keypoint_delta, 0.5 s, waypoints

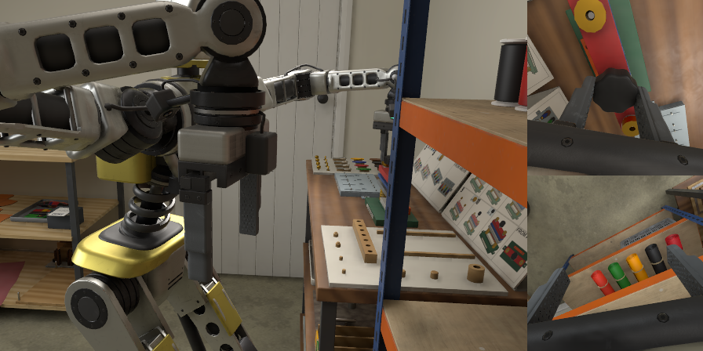R -32 178 432, 0 100 0, 33 0 94, 110. L 347 241 1185, 0 100 0, -81 0 58, 44. Base. Camera 399, 0 24 97, 100 -2 0

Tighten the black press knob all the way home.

R500500500 L499501499561499516441499484 B500500500
